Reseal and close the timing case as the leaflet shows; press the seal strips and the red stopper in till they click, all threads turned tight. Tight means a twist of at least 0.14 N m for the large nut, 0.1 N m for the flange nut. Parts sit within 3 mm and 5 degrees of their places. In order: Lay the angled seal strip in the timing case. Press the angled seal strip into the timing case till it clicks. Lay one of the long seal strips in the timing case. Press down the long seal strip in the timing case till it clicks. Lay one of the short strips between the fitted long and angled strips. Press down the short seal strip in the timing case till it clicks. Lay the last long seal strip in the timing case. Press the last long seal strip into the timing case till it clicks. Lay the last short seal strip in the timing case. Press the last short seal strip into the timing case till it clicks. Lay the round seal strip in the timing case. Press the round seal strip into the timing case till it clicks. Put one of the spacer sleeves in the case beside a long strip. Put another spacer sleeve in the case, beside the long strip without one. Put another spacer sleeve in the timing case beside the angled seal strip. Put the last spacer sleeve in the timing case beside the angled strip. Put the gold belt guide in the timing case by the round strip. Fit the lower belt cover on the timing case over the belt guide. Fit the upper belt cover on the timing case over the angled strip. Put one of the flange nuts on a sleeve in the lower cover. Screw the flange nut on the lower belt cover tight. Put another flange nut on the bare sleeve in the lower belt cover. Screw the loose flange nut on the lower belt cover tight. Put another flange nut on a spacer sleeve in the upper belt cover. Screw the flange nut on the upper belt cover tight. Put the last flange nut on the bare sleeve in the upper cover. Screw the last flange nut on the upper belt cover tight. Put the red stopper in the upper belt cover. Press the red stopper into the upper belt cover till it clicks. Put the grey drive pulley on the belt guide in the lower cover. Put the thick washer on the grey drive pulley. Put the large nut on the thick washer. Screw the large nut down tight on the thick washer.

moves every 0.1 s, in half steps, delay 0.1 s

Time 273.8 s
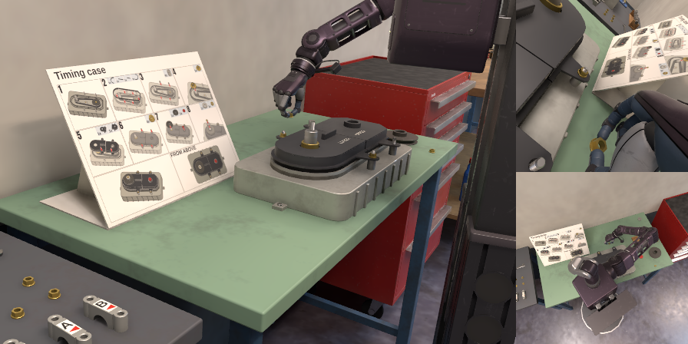C519 R529585607499600500434499425006t514525591i516549592m506537553r492535547l482535543e595504622

R565494500500472497500
R540504499500482497500
R518504500
R506502499500496500500
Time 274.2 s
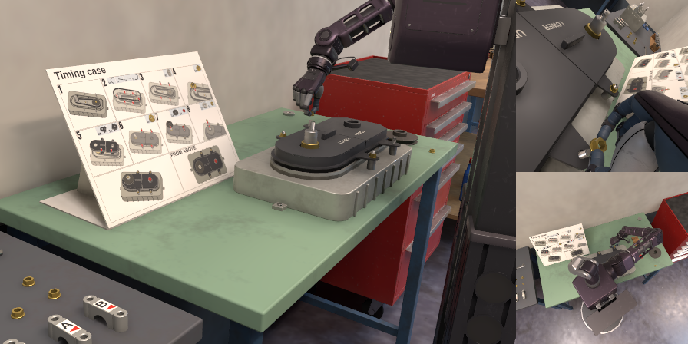C519 R540584607500600500448500415006t514525591i516549592m506537553r492535547l482535543e602500621

hold
R498500499500500500500
hold
R496502499499500502500
R494506498497500503500
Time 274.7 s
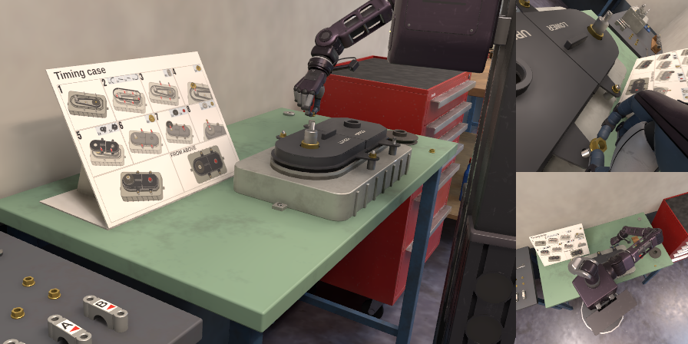C519 R541584607500600499448499415006t514525591i516549592m506537553r492535547l482535543e602500621

R496512499
R497514497499500502500
R498514499
R500512497
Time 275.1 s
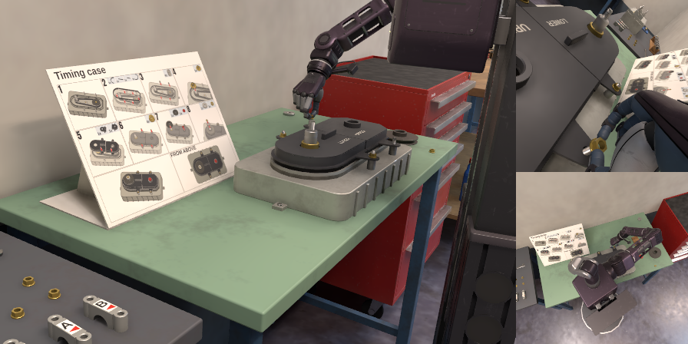C519 R540587607498600498448497414006t514525591i516549592m506537553r492535547l482535543e601501621

R500512497
R500512497
R498512499
R498510499
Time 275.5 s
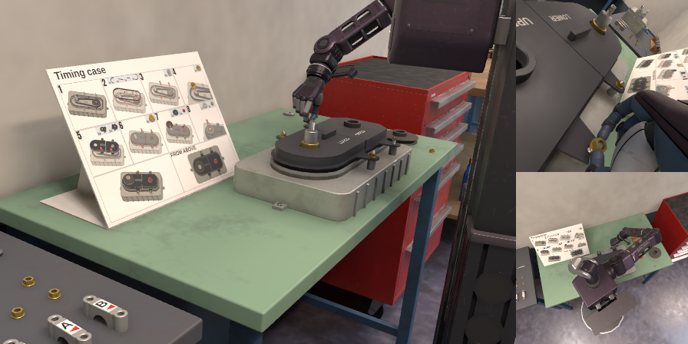C519 R540589607498600498448497414006t514525591i516549592m506537553r492535547l482535543e600502621

R500508497
R500500497
Rt502507497r499501500
hold
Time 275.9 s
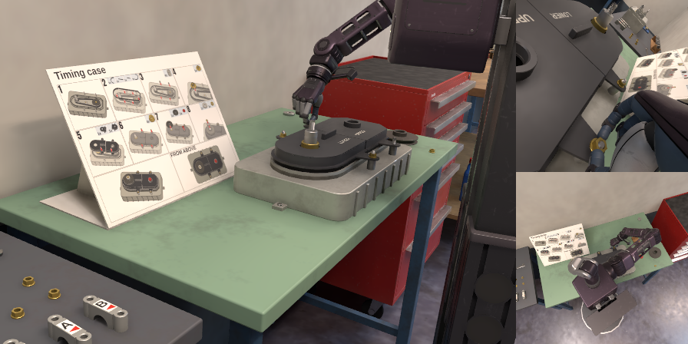C519 R540590607498600498448497414006t514525591i516549592m506537553r492535547l482535543e599503621

hold
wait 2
Rt502506498i500494497
Rt501502499i500498499
Rt500499500i500501500
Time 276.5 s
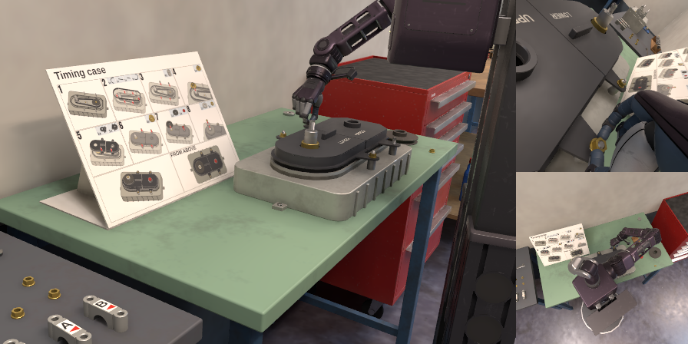C519 R540590607498600498448497414006t515525591i516549592m506537553r491536547l482535543e599503621

Rt500497500i501503500
hold
R498498499t500499500i500504500m500500501r500499501l500500501
R497498500t500502500i499502500m500499505r500500503l500499503
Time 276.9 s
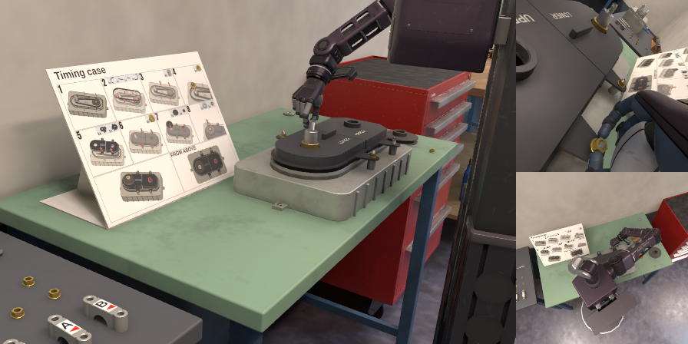C519 R540590607498600498448497414010t515523591i517552592m506537553r491536547l482535543e599503621

R484498507501500498500i498501500r500499504
R471498513504500495500t500502500m500500505r501497504l501499504
R477498499m500500505r501498503l500500503
R498498477r500499503
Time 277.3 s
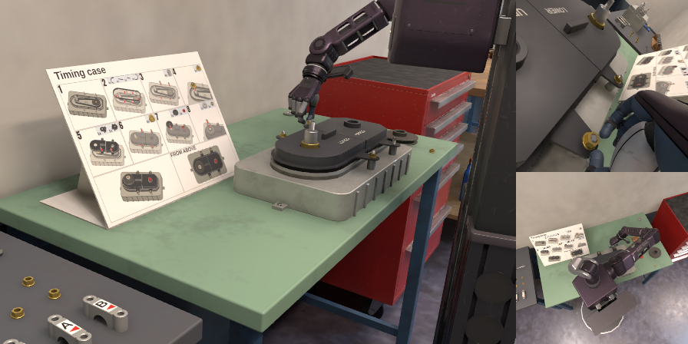C519 R537590609500600499448499414008t515525591i515553592m506537559r492534552l482533547e597504622

R530498467l500500501
R549498473m499500501r500501503l501499502
R552500491r500500501l501500501
R543500505t509503499m500500501r500500501l500500501
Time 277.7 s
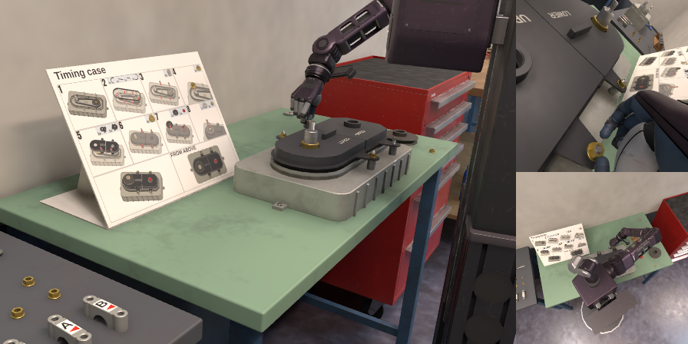C519 R541589606500600500448500414010t509523592i515553592m505536562r492534555l482533549e600502621

R504498524
R472500531t501501500
R451502522
R443500509i499500500
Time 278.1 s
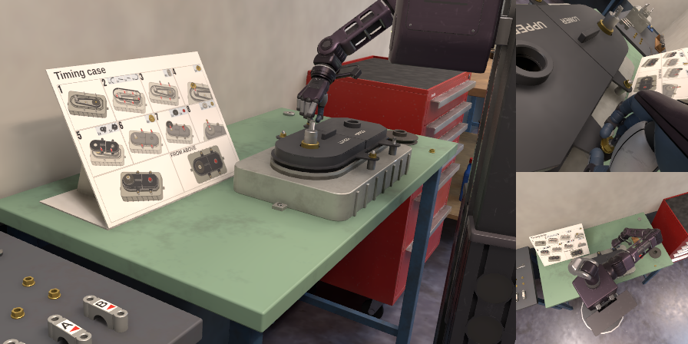C519 R543590608501600499449499414007t515526591i516554592m505536562r492533555l482533550e600502621

R460502492
R492502472
R529498465
R550496471
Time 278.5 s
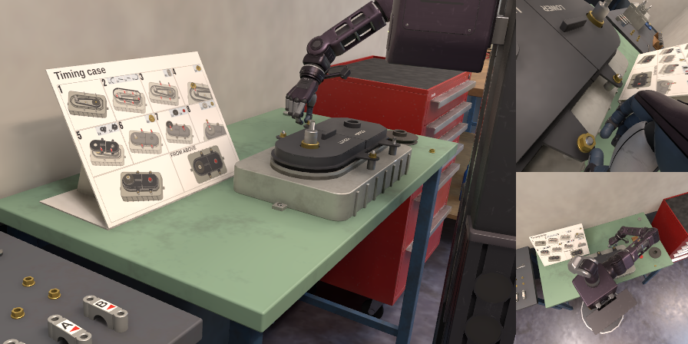C519 R537590607500600500448500414007t514525591i515554592m505536562r492533555l482533550e597504622

R553498489
R540500505t507503498
R504498524t503502498
R472500531t500500499
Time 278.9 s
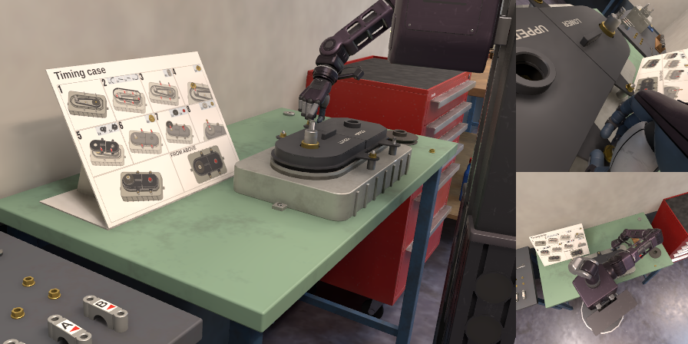C519 R545589607500600500448500414007t515526591i515554592m505536562r492533555l482533550e602501621

R451500522
R444500508
R449498496
R482504477
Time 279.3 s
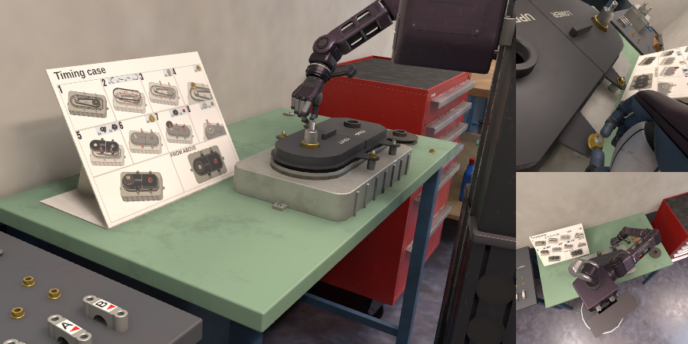C519 R538589609499600500448500414008t515525590i515554592m505536562r492533555l482533550e598504621

R524500468
R553496471
R556498489
R546500504t509501500
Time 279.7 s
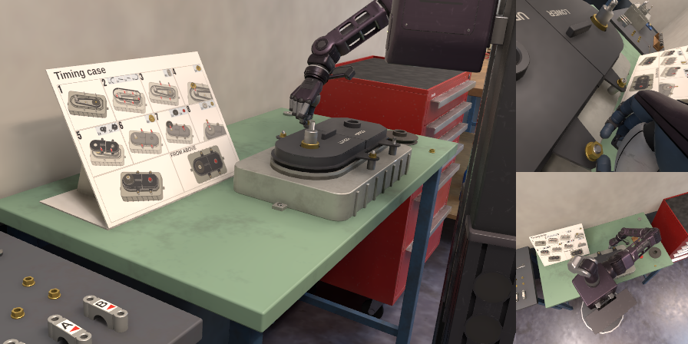C519 R540590606500600500448500414009t506524591i515554592m505536562r492533555l482533550e599503621

R506498521t507502499
R472500531t502501500
R448500522t499500500
R444500508
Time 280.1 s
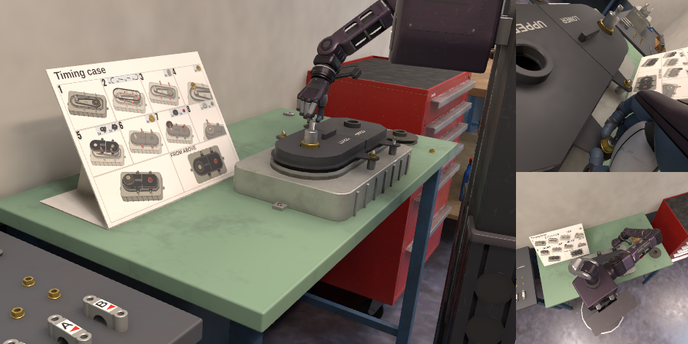C519 R543590608501600499449499414007t516526590i516553591m505536562r492533555l482533550e600502621

R450498497i499500501
R488504474
R528500466
R553496471
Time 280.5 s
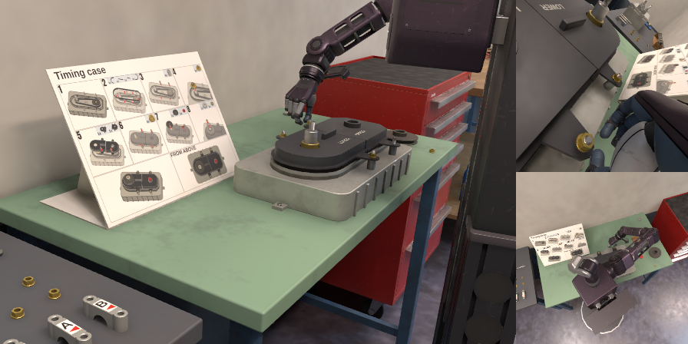C519 R536590607500600500448500414007t514525590i515554592m505536562r492533555l482533550e597505622

R556498489
R546500504t510501500
R505498522t506502499
R472500531t502501500
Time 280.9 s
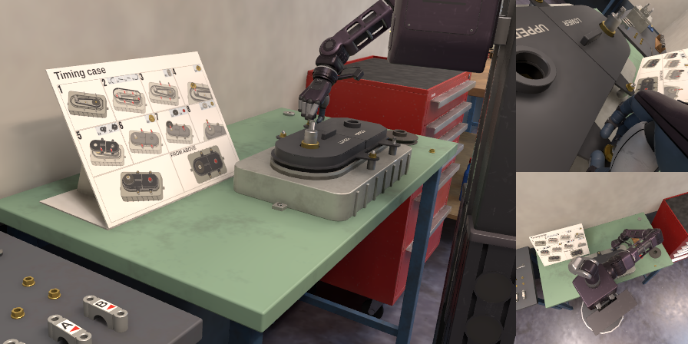C519 R545590607500600500448500414008t515525591i515554592m505536562r492533555l482533550e602501621

R448500522t499500500
R443500509
R449498496
R484506476
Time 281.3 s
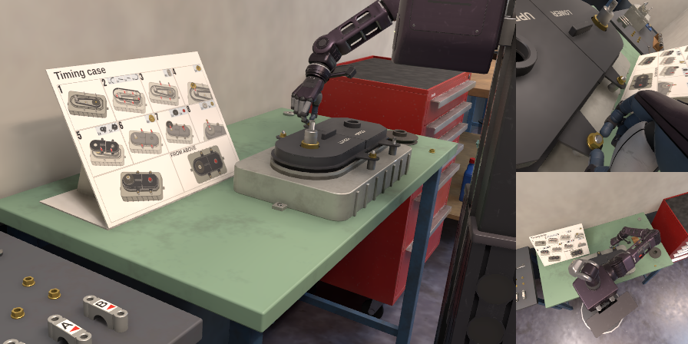C519 R538589609500600500448500414008t515525591i515554592m505536562r492533555l482533550e598504621

R525500466
R553496471
R556496489
R546498504t510502499
